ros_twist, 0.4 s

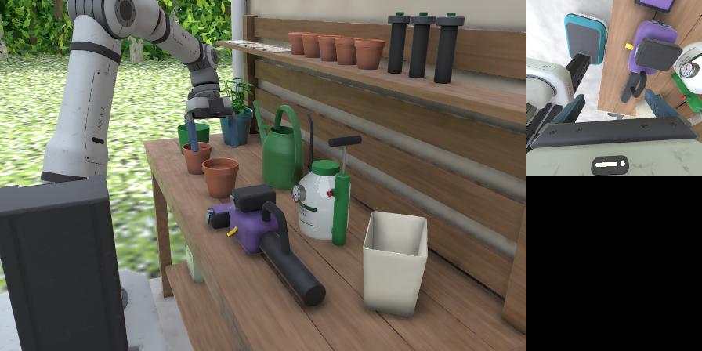R 343 -350 305, -39 -2 -92, 29 -95 -10, 110. Camera -747 -55 637, 87 -34 -35, -37 -93 0

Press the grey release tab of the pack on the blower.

twist: {linear: {x: -0.015, y: -0.113, z: -0.137}, angular: {x: 0.21, y: -0.49, z: -0.88}}
gripper: {position: 0.110}
